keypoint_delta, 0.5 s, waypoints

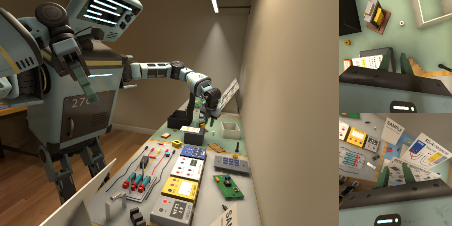R -183 100 455, 52 79 -34, 18 -49 -85, 36. L 259 386 1110, 8 92 39, 79 19 -59, 27. Base. Camera 505, 1 29 96, 100 -5 0

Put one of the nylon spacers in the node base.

R500500500 L562513576503486535484500496 B500500500
